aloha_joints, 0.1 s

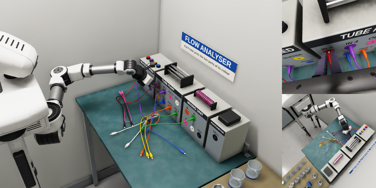R joints -70 96 81 102 108 60 -38, 870 155 141, 70 -1 -71, -1 -100 0, 10. Torso joints 574. Base. Camera 149 -954 1028, 40 71 -58, 87 -49 0
[-1.217, 1.683, 1.417, 1.781, 1.882, 1.051, -0.660, 0.09, 0.574, 0.000, 0.000, 0.000]

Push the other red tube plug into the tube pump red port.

[-1.215, 1.678, 1.420, 1.780, 1.884, 1.047, -0.660, 0.00, 0.574, 0.000, 0.000, 0.000]
